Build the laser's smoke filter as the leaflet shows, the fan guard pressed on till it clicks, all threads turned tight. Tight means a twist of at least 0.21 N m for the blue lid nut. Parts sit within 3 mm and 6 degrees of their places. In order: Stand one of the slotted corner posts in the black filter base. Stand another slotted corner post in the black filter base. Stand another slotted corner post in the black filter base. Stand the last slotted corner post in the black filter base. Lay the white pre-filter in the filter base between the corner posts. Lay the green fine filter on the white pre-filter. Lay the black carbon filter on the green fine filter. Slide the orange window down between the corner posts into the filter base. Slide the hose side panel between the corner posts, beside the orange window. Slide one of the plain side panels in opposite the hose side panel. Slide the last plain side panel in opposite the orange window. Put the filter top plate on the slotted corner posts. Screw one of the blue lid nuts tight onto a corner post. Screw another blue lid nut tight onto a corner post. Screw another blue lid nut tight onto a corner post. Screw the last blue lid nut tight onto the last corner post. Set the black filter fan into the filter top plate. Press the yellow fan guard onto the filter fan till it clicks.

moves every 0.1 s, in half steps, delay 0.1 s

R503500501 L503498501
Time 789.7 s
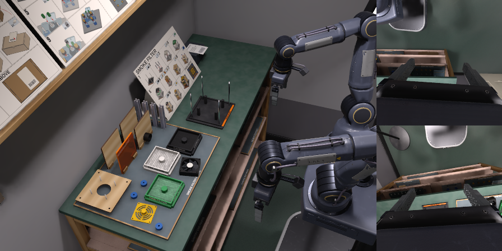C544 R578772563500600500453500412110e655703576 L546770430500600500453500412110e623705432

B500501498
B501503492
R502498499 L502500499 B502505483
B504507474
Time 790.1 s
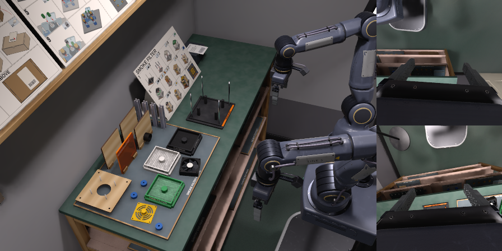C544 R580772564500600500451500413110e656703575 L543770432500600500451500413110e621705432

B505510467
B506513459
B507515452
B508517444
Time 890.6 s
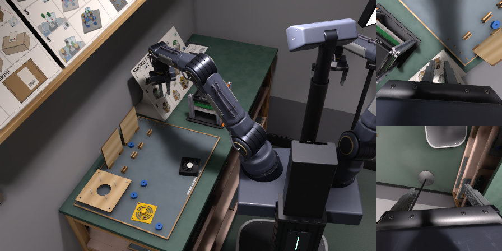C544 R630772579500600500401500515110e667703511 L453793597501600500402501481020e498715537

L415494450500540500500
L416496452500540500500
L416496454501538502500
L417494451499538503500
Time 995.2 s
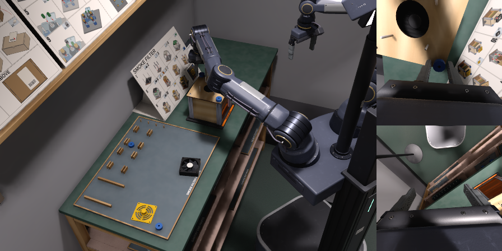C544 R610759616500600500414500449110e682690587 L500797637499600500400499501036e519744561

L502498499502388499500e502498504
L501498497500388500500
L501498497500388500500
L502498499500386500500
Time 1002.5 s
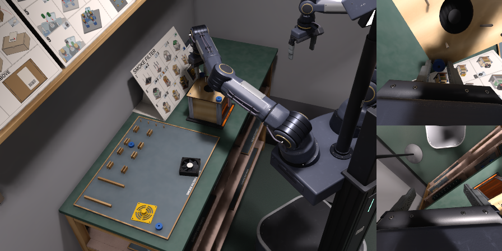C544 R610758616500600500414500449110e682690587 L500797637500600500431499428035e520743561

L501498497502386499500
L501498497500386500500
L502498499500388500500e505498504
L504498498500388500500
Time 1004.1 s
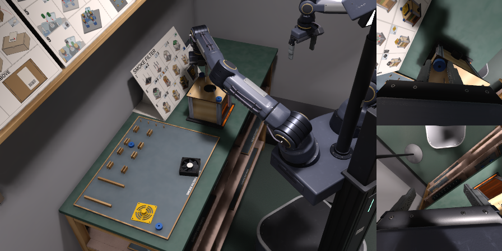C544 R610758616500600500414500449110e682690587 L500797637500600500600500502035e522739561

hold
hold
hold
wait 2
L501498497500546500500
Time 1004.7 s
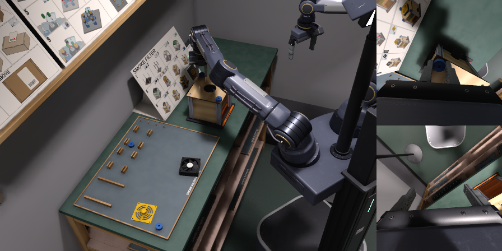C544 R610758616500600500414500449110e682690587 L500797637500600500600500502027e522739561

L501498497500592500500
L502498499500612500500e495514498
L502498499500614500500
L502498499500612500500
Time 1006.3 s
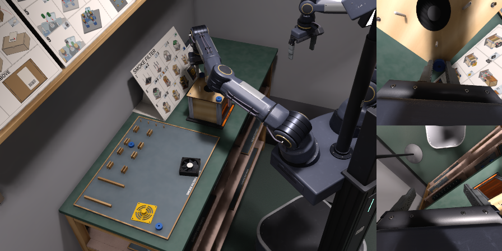C544 R610758616500600500414500449110e682690587 L500797637500600500400500503027e519745561

L500498496498612501500
L500498496501614502500e496512500
L500498496501614502500
L500498496499614503500
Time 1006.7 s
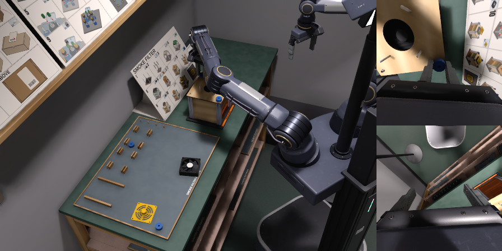C544 R610759616500600500414500449110e682690587 L500797637500600500434500575027e518746561

L500498496499614503500
L500498496499614503500e498508501
L500498496501612502500
L501498497500614500500
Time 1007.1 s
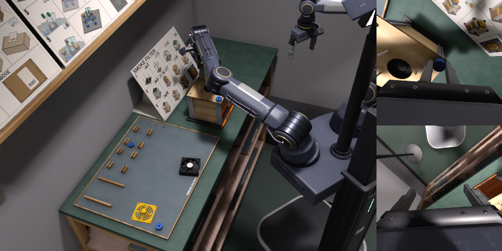C544 R610758616500600500414500449110e682690587 L500797637500600500511500599027e518747560

L501498497500614500500
L499498498500612500500e501508502
L499498498500608500510
L499498498500566500509
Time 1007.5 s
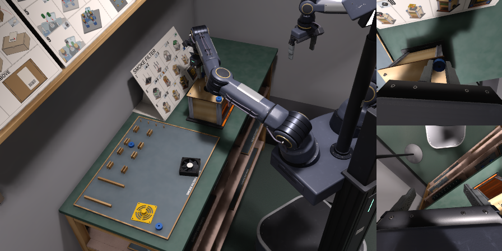C544 R610758616500600500414500448110e682690587 L500797637500600500579500561027e518748561

L501498497500524500500
hold
hold
hold
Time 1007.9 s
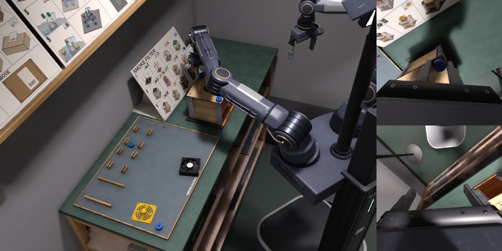C544 R610759616500600500414500448110e682690587 L500797637500600500585500552036e518748561

L502498499501492502500
L502498499501456502500
L501498497500414500500e502504504
L502498499502392499500
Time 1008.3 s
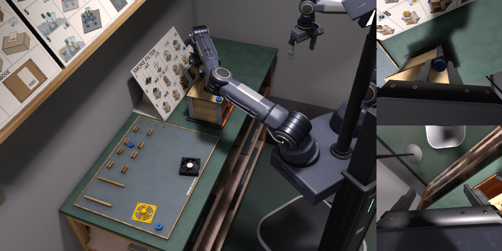C544 R610759616500600500414500449110e682690587 L500797637499600500566500575036e518747561

L502500499500388500500
L501498497500390500500
L504498498500388500500e503500501
L504498498500390500500
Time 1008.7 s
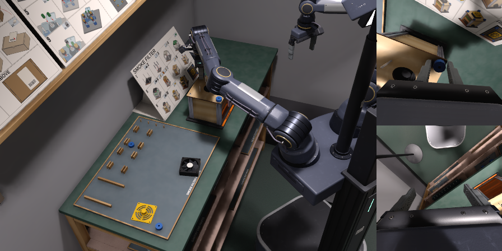C544 R610758616500600500414500449110e682690587 L500797637500600500491500600036e518746561

L504498498500390500500
L502498499501388502500
L502498499501390502500e502500504
L501498497502388499500
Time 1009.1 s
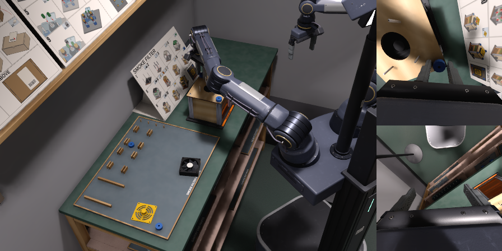C544 R610758616500600500414500449110e682690587 L500797637499600500422499562036e518745561

L501498497502390499500
L501498497500388500500
L504498498500390500500e504500503
L502498499500390500500
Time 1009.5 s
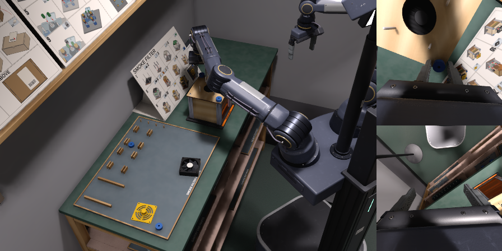C544 R610759616500600500414500449110e682690587 L500797637499600500401499487036e519744561

L501498497502390499500
L502498499502390499500
L503498496500388500500e502498504
L502498499500390500500
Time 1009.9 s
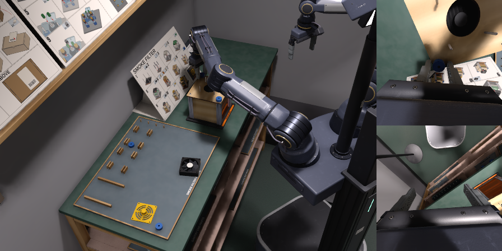C544 R610758616500600500414500448110e682690587 L500797637500600500440500420036e519743561

L502498499500388500500
L501498497500388500500
L504498498501388502500e503498501
L504498498503388501500
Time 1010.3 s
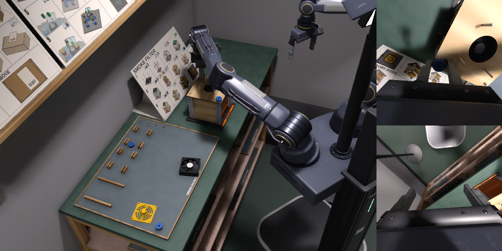C544 R610759616500600500414500449110e682690587 L500797637499600500517500402036e520742561

L501498497502390499500
L501498497500390500500
L502498499500398500500e505498504
L502498499500432500500
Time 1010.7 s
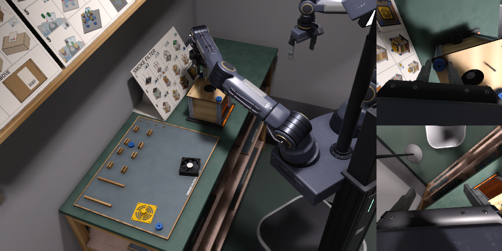C544 R610758616500600500414500448110e682690587 L500797637500600500582500442036e521740561

hold
hold
L504498498500500500464
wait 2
L501498497
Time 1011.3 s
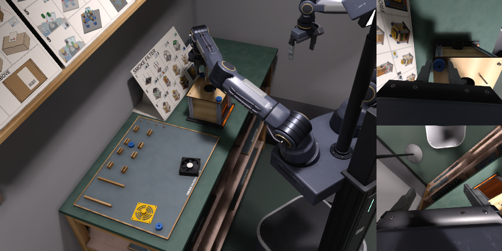C544 R610758616500600500414500449110e682690587 L500797637500600500588500452036e521740561

hold
hold
hold
hold
L501498497500544500500
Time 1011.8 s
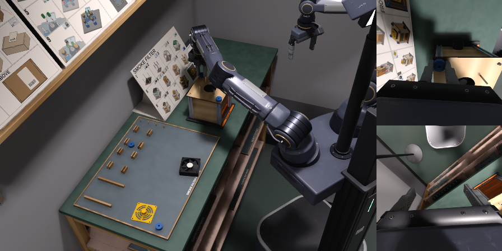C544 R610758616500600500414500449110e682690587 L500797637500600500588500452025e521740561

L501498497500586500500
L501498497500606500500
L501498497500606500500e496514500
L501498497500608500500
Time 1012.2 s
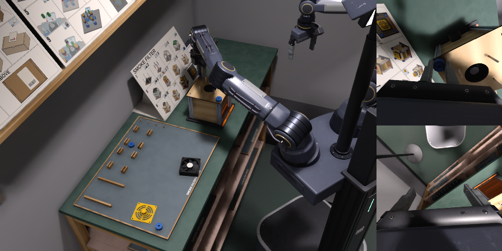C544 R610759616500600500414500449110e682690587 L500797637500600500538500407025e520741561

L501498497500608500500
L503498496500606500500
L503498496500606500500e495512503
L503498496500606500500
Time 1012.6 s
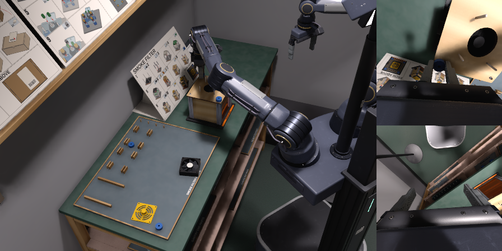C544 R610758616500600500414500449110e682690587 L500797637500600500463500407025e520743560

L503498496500608500500
L503498496498606501500
L503498496498606501500
L503498496498608501500e498512505
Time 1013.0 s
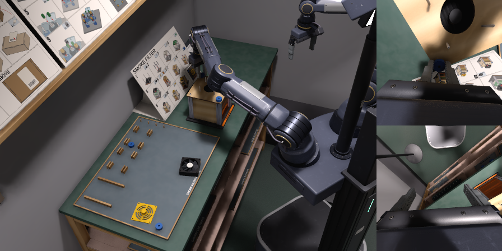C544 R610758616500600500414500449110e682690587 L500797637500600500408500461025e519743560

L503498496498606501500
L500498496498608501500
L500498496498608501500
L500498496498608501500e501510502
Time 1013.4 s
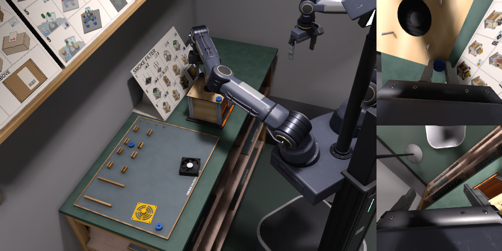C544 R610758616500600500414500449110e682690587 L500797637500600500406500535025e519745560

L500498496498606501500
L500498496499588503500
L500498496499570503500
L501498497501562502500
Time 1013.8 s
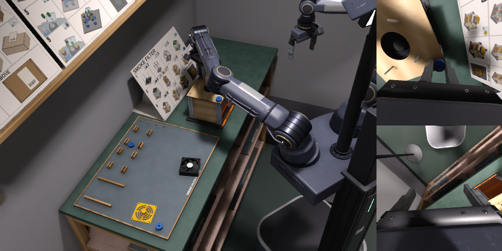C544 R610758616500600500414500449110e682690587 L500797637500600500447500585025e518746560

L501498497500560500500e499510503
L501498497498562501500
L501498497499558503500
L501498497501544502500
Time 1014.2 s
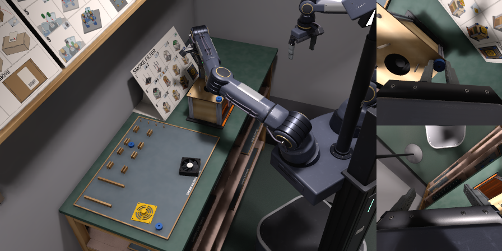C544 R610758616500600500414500448110e682690587 L500797637500600500487500599025e518747561

L501498497500530500500
L501498497500522500500
L501498497500520500500
L501498497500522500500
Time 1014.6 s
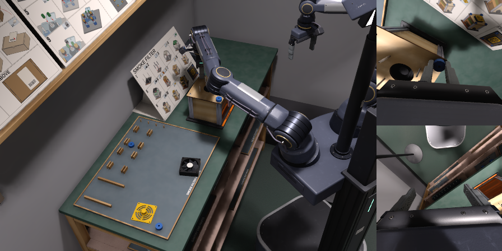C544 R610758616500600500414500449110e682690587 L500797637500600500505500600025e518747561

L501498497500498500500
hold
hold
L501498497500496500500
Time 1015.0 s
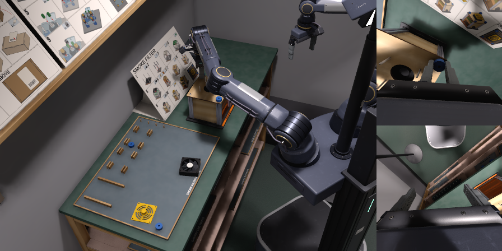C544 R610758616500600500414500449110e682690587 L500797637500600500505500600025e518746561

hold
L502498499500498500500
L502498499500506500500
L502498499500514500500
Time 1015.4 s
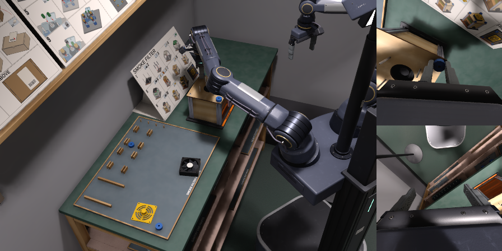C544 R610758616500600500414500448110e682690587 L500797637500600500506500600025e518746561

hold
hold
L501498497500504500500
hold
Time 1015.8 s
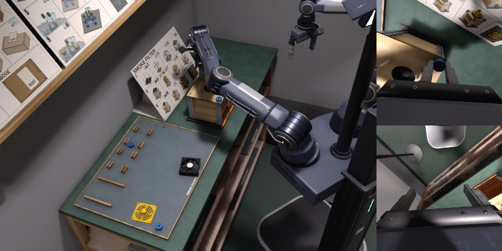C544 R610758616500600500414500448110e682690587 L500797637500600500510500599025e518746561

hold
L501498497501502502511
hold
hold
hold
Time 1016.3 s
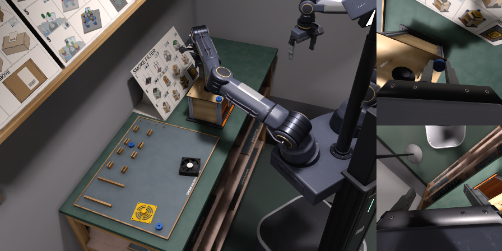C544 R610758616500600500414500449110e682690587 L500797637500600500511500599025e518746560

hold
hold
L502494499
L502474499
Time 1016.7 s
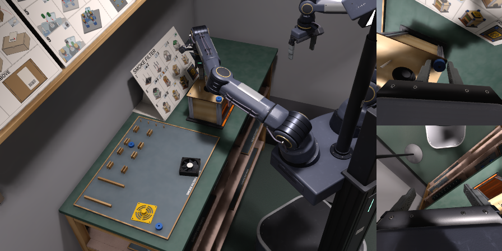C544 R610758616500600500414500448110e682690587 L500797637500600500511500599036e518746560

L502452495
L499430478500494500500
L492426455500488500500
L482452424500482500500e468470431
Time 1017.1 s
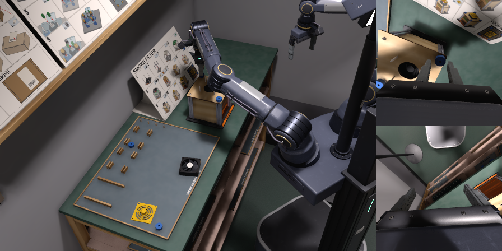C544 R610759616500600500414500449110e682690587 L499786634499600500509500600036e518739557

L479488400500478500500e452482401
L477514392499476498500
L477520392499476498500
L477524392499476498500
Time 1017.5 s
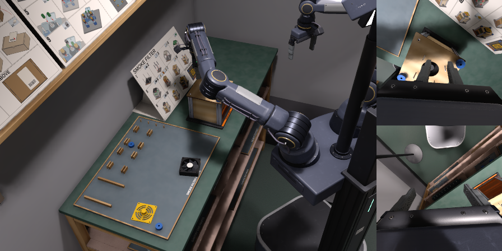C544 R610758616500600500414500448110e682690587 L494785614500600500493500600036e509735535

L478522391500474500500
L477522390500474500500
L477522392500476500500e500488402
L477524392499476498500e505492407
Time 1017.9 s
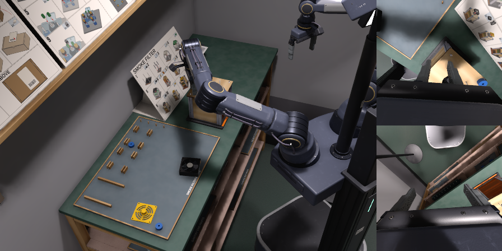C544 R610758616500600500414500449110e682690587 L489790592499600500475499597036e508731513

L477522392499474498500e514486411
L478520394500474500500e521484416
L478522394500476500500e524486422
L477522392500476500500e528486424
